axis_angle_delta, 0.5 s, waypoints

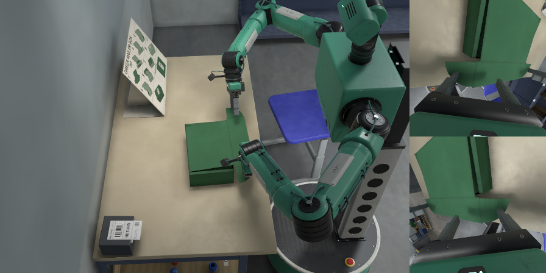R 458 -157 135, -3 50 -86, 6 -86 -50, 90. L 442 130 133, 4 -50 -86, 6 -86 50, 90. Base. Camera 593 1193 1441, 0 -68 -74, -100 3 -3

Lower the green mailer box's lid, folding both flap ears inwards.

right position: -0.5 1.0 -4.0; rotation: -0.87 -0.46 -0.19 0.4
left position: 0.0 -1.5 -4.0; rotation: -0.94 0.12 0.32 0.1
base: 0.0 0.0 0.0
